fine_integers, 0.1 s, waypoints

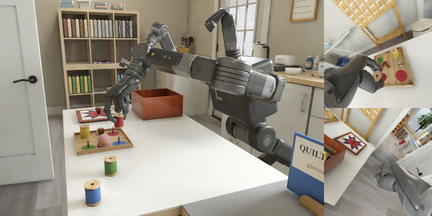R 401 -396 193, 0 -1 -100, 100 1 0, 0, tips 33 78 94, 29 110 121, 6 40 64, -10 37 59, -22 38 55. L 647 151 82, 0 0 -100, -92 -38 0, 25, tips 15 -26 124, 24 -65 125, 6 -67 125, -10 -42 57, -22 -42 51. Base. Camera 798 966 328, -34 -91 -25, -94 35 0
40072,-39616,19297,22093,22269,-58,0,3267,7823,9450,2855,10979,12148,555,4013,6397,-1000,3738,5908,-2200,3777,5464,64703,15147,8171,26132,-17414,6,2489,1502,-2578,12387,2353,-6483,12529,614,-6650,12519,-1026,-4161,5662,-2187,-4195,5113,0,0,0

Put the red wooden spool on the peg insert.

40070,-39620,19296,22089,22268,-49,0,3269,7813,9527,2859,10974,12152,551,3970,6423,-1007,3698,5946,-2180,3783,5471,65757,9806,7904,26180,-17460,33,1019,1560,-3848,12073,2272,-5841,12401,567,-5917,12175,-1026,-4361,5562,-2126,-4125,5151,-27,17,0
